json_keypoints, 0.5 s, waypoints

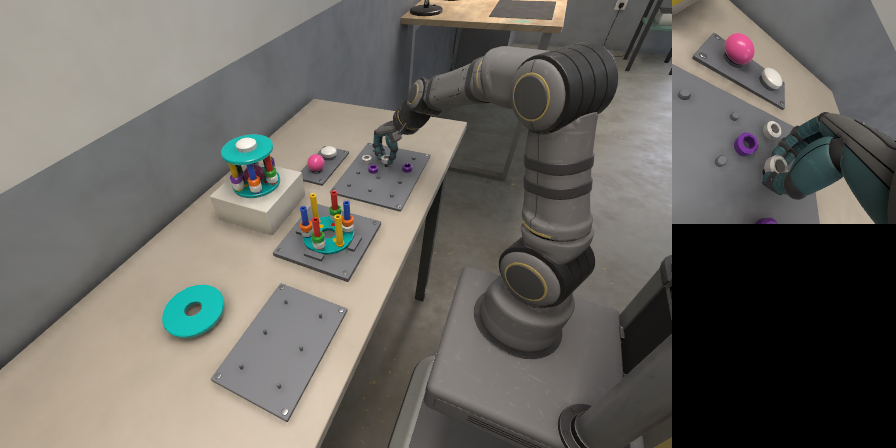R 423 -283 35, 0 -1 -100, 88 -47 0, 18, tips 13 23 104, 18 54 105, 3 55 105. Base. Camera 163 454 545, 36 -63 -68, -90 -44 -7
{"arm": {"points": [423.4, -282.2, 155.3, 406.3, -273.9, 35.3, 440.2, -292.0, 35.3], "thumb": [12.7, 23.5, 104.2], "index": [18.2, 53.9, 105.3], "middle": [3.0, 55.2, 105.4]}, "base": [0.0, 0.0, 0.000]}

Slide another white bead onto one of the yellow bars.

{"arm": {"points": [419.7, -184.3, 205.3, 408.9, -179.0, 85.3, 430.2, -190.1, 85.3], "thumb": [12.9, 29.2, 102.8], "index": [17.9, 50.5, 104.6], "middle": [3.2, 52.2, 104.6]}, "base": [0.1, 0.0, 0.000]}
